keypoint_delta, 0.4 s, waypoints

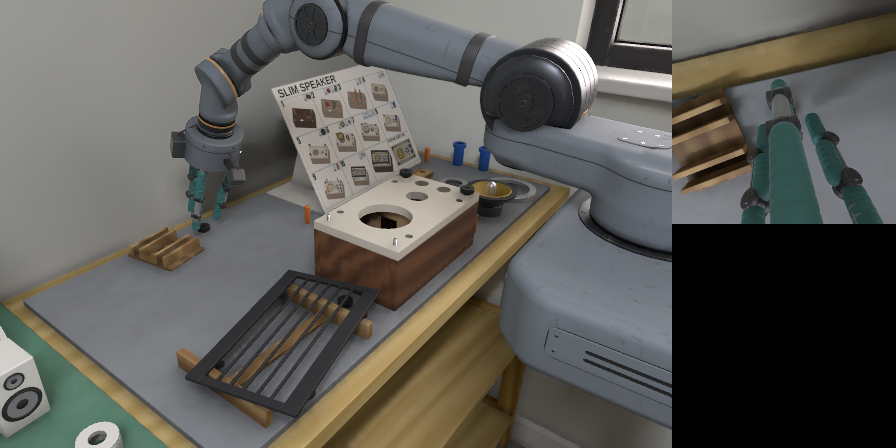R -264 474 946, -27 94 21, 17 -17 97, 44. Base. Camera 524, 0 47 89, 100 0 0

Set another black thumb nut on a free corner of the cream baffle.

R494518503503497519497504483
